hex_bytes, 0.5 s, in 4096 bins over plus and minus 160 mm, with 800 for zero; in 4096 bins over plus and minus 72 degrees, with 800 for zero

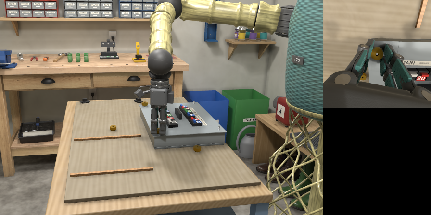R -2 440 1135, 0 100 -1, 8 1 100, 26. Base. Camera 528, 1 31 95, 100 -2 0

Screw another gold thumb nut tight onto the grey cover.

7F87FF7AE8008008009C3800800800
